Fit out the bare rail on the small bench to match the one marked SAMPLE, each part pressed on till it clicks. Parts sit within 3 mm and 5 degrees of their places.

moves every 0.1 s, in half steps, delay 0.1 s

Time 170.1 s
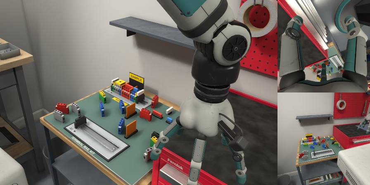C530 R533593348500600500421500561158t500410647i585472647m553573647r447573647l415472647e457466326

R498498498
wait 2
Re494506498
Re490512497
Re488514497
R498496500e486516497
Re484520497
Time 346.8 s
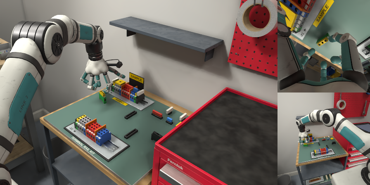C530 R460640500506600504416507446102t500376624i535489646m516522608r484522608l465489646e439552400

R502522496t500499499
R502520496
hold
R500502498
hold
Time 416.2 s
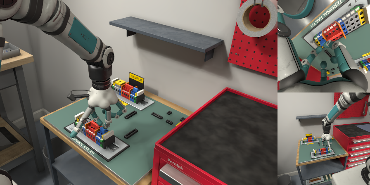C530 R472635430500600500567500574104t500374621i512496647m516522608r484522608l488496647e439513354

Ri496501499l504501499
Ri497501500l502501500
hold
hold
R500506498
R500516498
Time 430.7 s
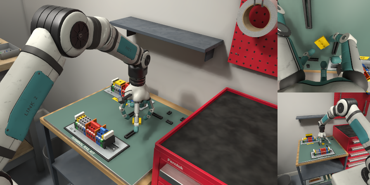C530 R502651464500600500502500600103t500375622i535489646m516522608r484522608l465489647e459540385

R500512496
hold
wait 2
Ri497501501l503501501
hold
hold
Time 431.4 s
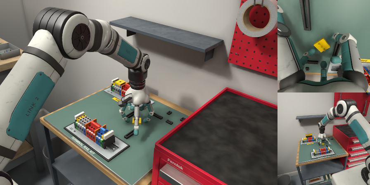C530 R502654464500600500502500600104t500374621i535489647m516522608r484522608l466489647e460541385

Ri497501501l503501501
Ri497501501l503501501
hold
Ri497501501l503501501
R500498498i497501500
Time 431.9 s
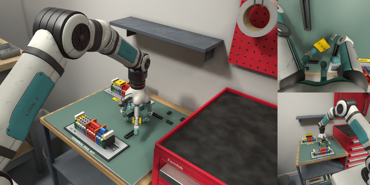C530 R502653464500600500502500600104t500374621i530490648m516522608r484522608l470490649e460541385

Ri497501500l503500500
Ri497501500l503500500
Ri497501500l503501500
Ri496501500
Ri496501499
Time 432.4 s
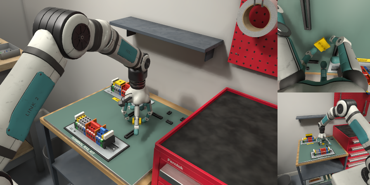C530 R502653464500600500502500600104t500374621i526492649m516522608r484522608l471490650e460541385

Ri495501499
R500498498i495501499
Ri495502499
Ri495502498
Ri494502497
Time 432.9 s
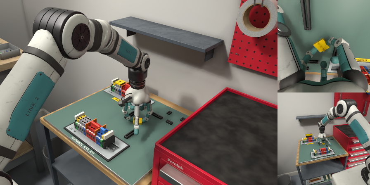C530 R502653464500600500502500600104t500374621i521494648m516522608r484522608l472491650e460541385

Ri493501497
Rl506502498
R500498498i493500497
Ri493499497
Ri493498497
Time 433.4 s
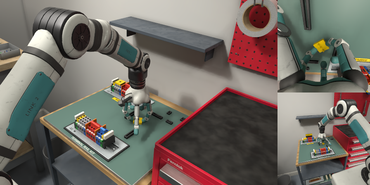C530 R502653464500600500502500600104t500374621i519495647m516522608r484522608l471491650e460541385

Ri493498498
hold
Ri494499498
hold
hold
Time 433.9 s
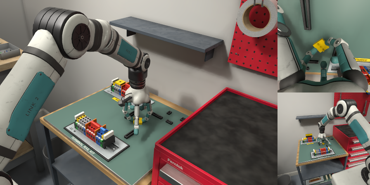C530 R502653464500600500502500600104t500374621i519492648m516522608r484522608l471491650e460541385

hold
R500488498
R500478498
R500474498
R500476496
R500484498
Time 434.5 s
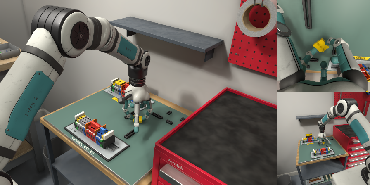C530 R502649464500600500502500600104t500374621i519492648m516522608r484522608l471492650e459539384

R500492498
hold
hold
hold
R498494500500466500500
R494490504500432500500
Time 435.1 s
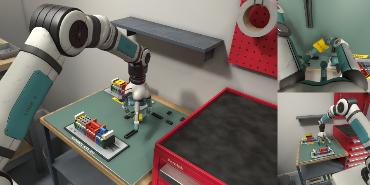C530 R502648464500600500502500600104t500374621i519492648m516522608r484522608l471492650e459539384

R491492507500412500500
R489496507500406500500
R492500505500402500500
R491500507502402500500
R491500507502402500500
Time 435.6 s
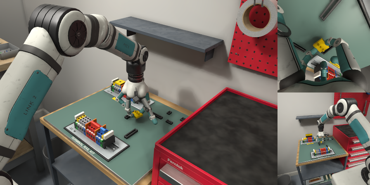C530 R500647466500600500432500573104t500374621i519492648m516522608r484522608l471492650e458540385

R489498507502402500500
R489498507502402500500
R491498507502402500500
R491500507502402498500
R492502505502404498500
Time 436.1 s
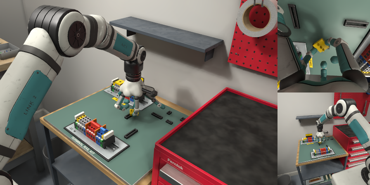C530 R497648469499600501400499491104t500374621i519492648m516522608r484522608l471492650e457540386

R492504505500412498500
R494506506500424500500
R496506502500454500500
R498500498502484500500
hold
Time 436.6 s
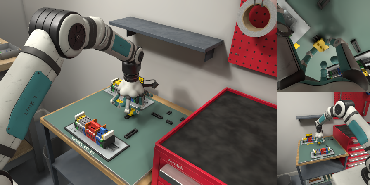C530 R495650471499600501431500428104t500374621i519492648m516522608r484522608l471492650e456542387

hold
R500506498500500500500
R500512498
R500510498
hold
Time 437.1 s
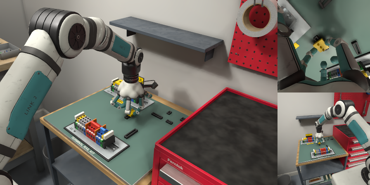C530 R495651471499600501431500428104t500374621i519492648m516522608r484522608l471492650e457542388

hold
Ri503499500l497499500
hold
hold
Ri503499500l496499500
Ri503500500l497498499
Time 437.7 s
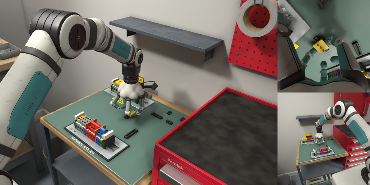C530 R495651471499600501431500428104t500374621i521491648m516522608r484522608l469491650e457542388

Ri503500500
Ri503500500l498498499
Ri503500500l497498499
Ri503500500
Ri503500500
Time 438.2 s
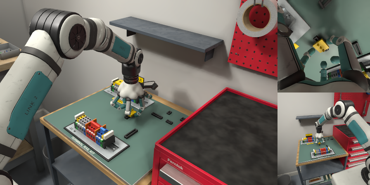C530 R495651471499600501431500428104t500374621i527491647m516522608r484522608l464488648e457542388

Ri503499500l500500499
Ri503499499
R502498498i504499499l501501499
R503502508498496500500i504499499
R507506516496494500500i505499500
R505506514i504499500
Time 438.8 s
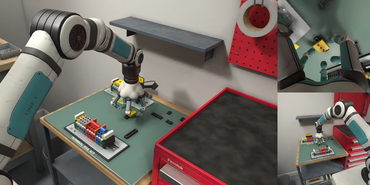C530 R496651472499600501432500427104t500374621i531490646m516522608r484522608l465489647e457543389

R502500504
hold
hold
Ri496501501l504501501
hold
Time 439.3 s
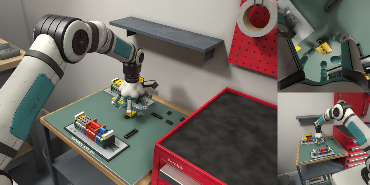C530 R496652474499600500433499426104t500374621i535489646m516522608r484522608l465489647e457546390

Ri496501501l504501501
Ri496501501l504501501
Ri496501500l505501500
Ri495502500l506502499
Ri494502499l507502499
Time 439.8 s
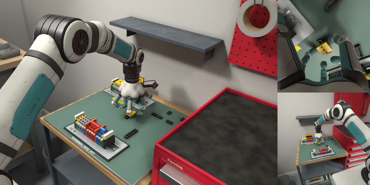C530 R496652474499600500433499426104t500374621i529491648m516522608r484522608l471491648e457546390

Ri494502499l506502499
Ri495502499
Ri494502498l506502498
Ri493502498l509502497
Ri492501497l509502496
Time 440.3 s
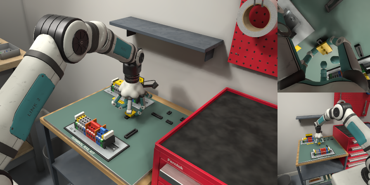C530 R496652474499600500433499426104t500374621i524493648m516522608r484522608l476493648e457546390

R500494496500502498500t500499499i494499498l506500498
R501478486496512494500i495499498l504499499
R502460476491528489500i495500498
R502450464487544481500t500501501
R503454452486558475500l505501498
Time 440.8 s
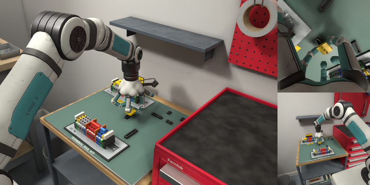C530 R497647471505600495423501436104t500373620i524492648m516522608r484522608l476492648e455542388

R506464444486568467500
R506478440489572461500
R504488438491574455500
R506494436493574451500
R506502436497572448500
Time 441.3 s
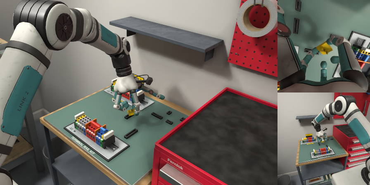C530 R499640457526594477404523486104t500374622i524492648m516522608r484522608l476493648e450536386

R506508436502570446500
R504520440506564446500
R506534444508556446500
R503544458507540458500
R502546476506522476500
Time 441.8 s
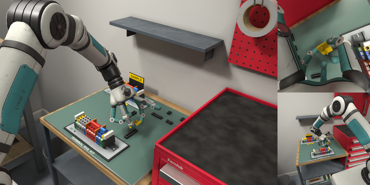C530 R501644441548577457434564540104t500374622i524493648m516522608r484522608l476493648e446538388

R501532488503510490500
hold
hold
R500498498
hold
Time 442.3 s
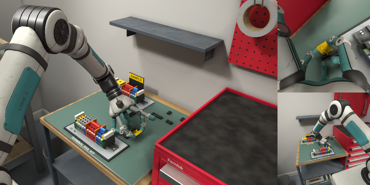C530 R501651438551572454446569548104t500374622i524493648m516522608r484522608l476493648e446541391

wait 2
R496498500
R494498502
R496498502
hold
R500496498506500504500
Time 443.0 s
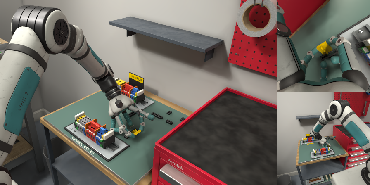C530 R500651438551572453446569548104t500374622i524492648m516522608r484522608l476493648e446541391

R498494500509500509500
R498492500511500513500
R500492500513500513500
R500492498513500513500
R498492498511500513500
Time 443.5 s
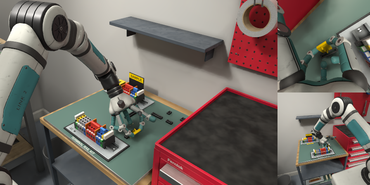C530 R500650439545580460441560554104t500374622i525492648m516522608r484522608l476493648e447537387

R498492498511500515500
R500494498513500515500
R500494498513500513500
R498494500511500513500
R498494500511500513500
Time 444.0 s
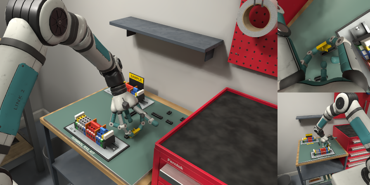C530 R499649439535588468434547559104t500374622i525492648m516522608r484522608l476493648e449533383

R498494498513500513500
R498494498513500513500
R498494500511500513500
R498496500511500513500
R498496500513500513500
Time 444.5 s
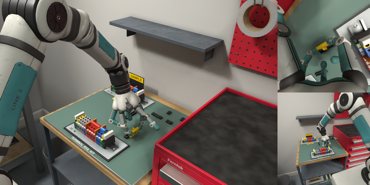C530 R499648440524594478430533563104t500374622i524492648m516522608r484522608l476493648e450529378

R500496498513500513500
R500496500511500513500
R498498500511500513500
R498498500513500513500
R498498498513500513500
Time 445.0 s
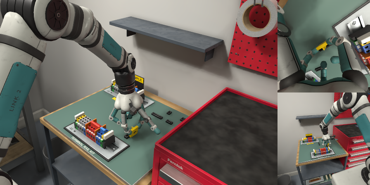C530 R498648441513598488427518566104t500374622i524492648m516522608r484522608l476492648e452527374

R498498498511500513500
R498498500511500513500
R498500500511500513500
R498498500509500511500
R498498500507500509500
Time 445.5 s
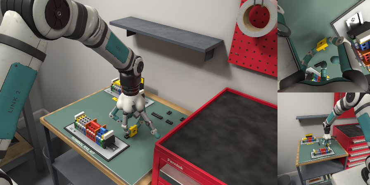C530 R497648442502600499426502567104t500374622i524492648m516522608r484522608l476492648e454526371

R496498500506500506500
R496498502506500504500
R496498502504500504500
R496498502504500504500
R496500502506500506500
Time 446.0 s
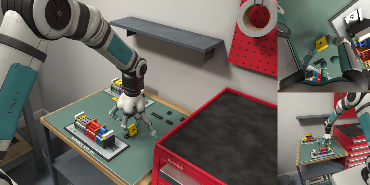C530 R496647443496600504426494567104t500374622i524492648m516522608r484522608l476493648e455525370

R496500502506500506500
R496500502506500504500
R496500502506500504500
R496502502506500504500
R496502502504500504500
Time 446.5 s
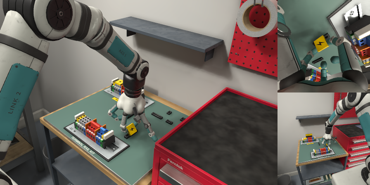C530 R494648444491599508426488566104t500374622i524492648m516522608r484522608l476493648e455525369

R496502502504500506500
R498502500504500506500
R500500498504500502500
hold
hold
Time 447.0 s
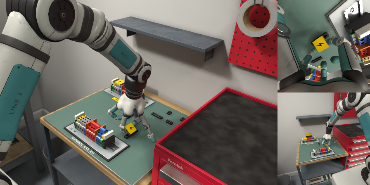C530 R494648445487599511427483566104t500374622i525493648m516522608r484522608l476493648e456526369

R500500498
hold
hold
R500490498
R500484498
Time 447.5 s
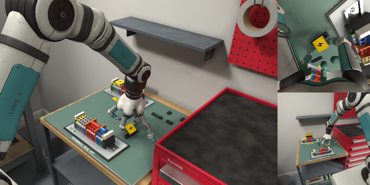C530 R493648445487599512427483566104t500374622i525493648m516522608r484522608l476493648e456525369

R500480498
R500480498
R500486498
hold
hold
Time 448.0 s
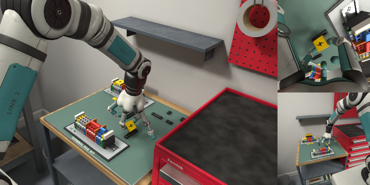C530 R493645445487599512427483566104t500374622i525493648m516522608r484522608l476493648e455524368

hold
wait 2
R494500504491500491500t500499499
R487506511483500481500
R485514513483500481500
R489518507489500487500
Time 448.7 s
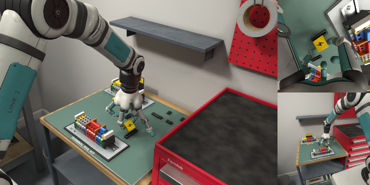C530 R492646447497600503426496567104t500373621i525493648m516522608r484522608l476493648e453526371

R496512502494500494500t500501501
hold
hold
R500502496
R500506498
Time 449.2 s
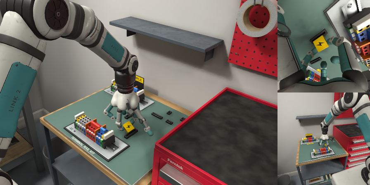C530 R491648447500600500426500567104t500374622i525493648m516522608r484522608l476493648e452527373

R500506498
R498504500
R498504500
R498504500
R498504500
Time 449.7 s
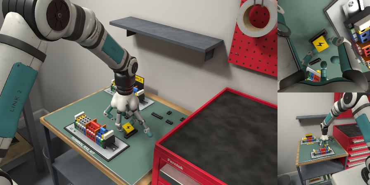C530 R491650447500600500426500567104t500374622i525493648m516522608r484522608l476493648e453527374

R498504500
R498504500
R498504498
R498504498
R500504498
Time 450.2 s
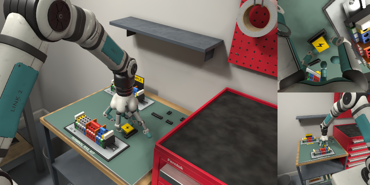C530 R490652448500600500426500567104t500374622i525493648m516522608r484522608l476493648e453528375

R500502498
hold
R500494498
R500488498
R500480498
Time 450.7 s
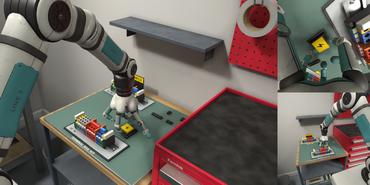C530 R490651448500600500426500567104t500374622i525493648m516522608r484522608l476493648e453528375

R500476496
R500482496
hold
hold
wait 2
R507498492485502485500
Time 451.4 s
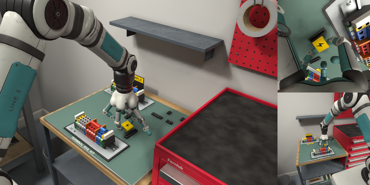C530 R490648448500600500426500567104t500374622i525493648m516522608r484522608l476493648e452527374

R513500489472502470500
R513504487468500466500
R513506487472500468500
R509504491483502479500
R504500496
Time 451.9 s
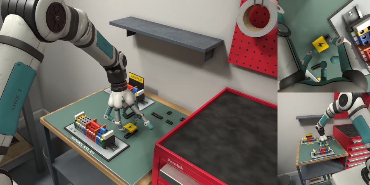C530 R493649445522596480429529564104t500374622i525493648m516522608r484522608l476493648e449531380

hold
hold
hold
hold
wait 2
R494476498
